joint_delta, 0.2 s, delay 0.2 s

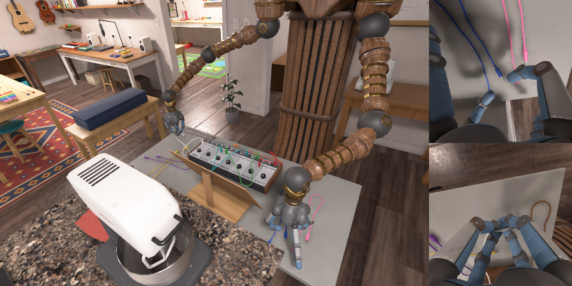R joints 92 68 -107 85 69 -72 -125, 499 -691 44, -1 1 -100, -57 82 1, 0, tips 0 -6 175, 12 -4 177, 6 7 176, -7 5 176. L joints 26 51 -65 61 45 -89 -29, 805 207 58, 0 0 -100, -57 82 0, 44, tips 0 32 163, 146 0 157, 0 -32 163, -146 0 157. Torso joints 431. Base. Camera 1343 325 879, -62 -51 -59, -58 81 -9

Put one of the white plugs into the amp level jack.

R499497498501494503504500t500514491i472504481m495475482r526495482 L500500500500500500500501t500500500i500500501m500500500r500500500 B500500500
